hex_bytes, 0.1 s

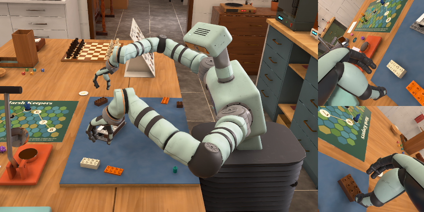R -257 659 1330, 1 100 0, -93 1 36, 44, tips 13 11 104, 20 67 105, 5 68 105. L -174 606 821, 0 100 0, 94 0 -34, 39, tips 13 -13 105, 21 -65 106, 5 -65 105. Base. Camera 775, 2 50 87, 100 -3 0

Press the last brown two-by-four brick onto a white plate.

7FC82E8327F47FB8F075D800800800800800800800800800800800800800800800830800800800800800800800800800800800800
